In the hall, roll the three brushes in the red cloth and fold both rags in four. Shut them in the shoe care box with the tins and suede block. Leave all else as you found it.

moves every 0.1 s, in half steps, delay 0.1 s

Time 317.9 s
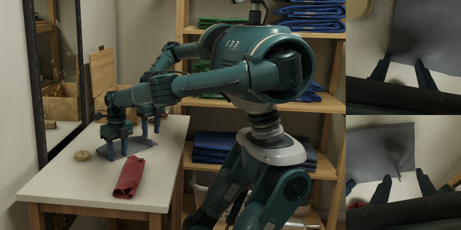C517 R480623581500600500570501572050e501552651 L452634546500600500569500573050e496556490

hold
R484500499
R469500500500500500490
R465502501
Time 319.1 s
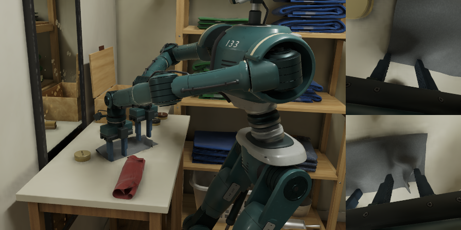C517 R474629582500600500570500572046e499554649 L452634546500600500569500573050e496556490

R504520501
R502516502
R502512502
R500508500
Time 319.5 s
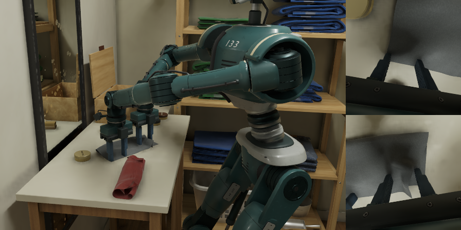C517 R474633582500600500570500572046e499556649 L452634546500600500569500573050e496556490

R500504500500500500503
hold
hold
R500498500500500500497
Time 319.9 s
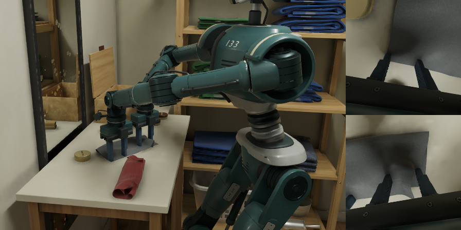C517 R475634582500600500570500572049e499556649 L452634546500600500569500573050e496556490

hold
hold
hold
R498502500
R498502500500500502500
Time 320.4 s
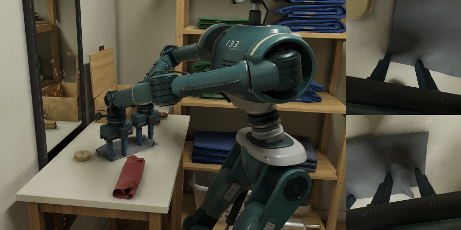C517 R475634582500600500570500572046e499556649 L452634546500600500569500573050e496556490

R500504498498500502503
hold
R500502500500500500503
R502504502
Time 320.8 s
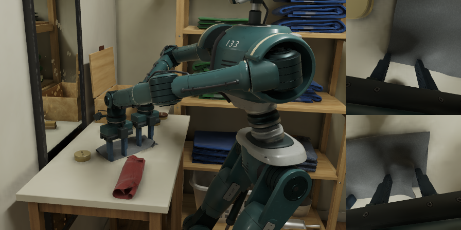C517 R474634582499600499570501572051e499556649 L452634546500600500569500573050e496556490

R503502503500500500503
R505502503
R505504503500500498503
R505502503
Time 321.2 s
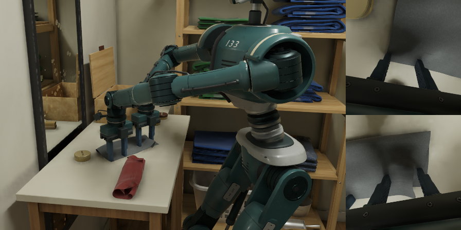C517 R475634582499600499569501572057e499556649 L452634546500600500569500573050e496556490

R505502503500500500503
hold
R504502501500500500503
R505504503
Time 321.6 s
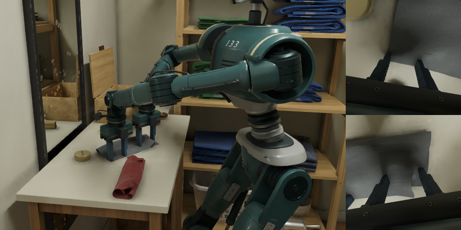C517 R476634583499600499569501572063e500556650 L452634546500600500569500573050e496556490

R505502503500500500503
R505502503
R505504503500502500504
hold
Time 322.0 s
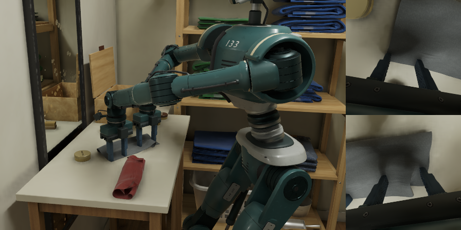C517 R477634583499600499570501572069e500555650 L452634546500600500569500573050e496556490

R503502503
hold
hold
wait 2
R502496498500498498500
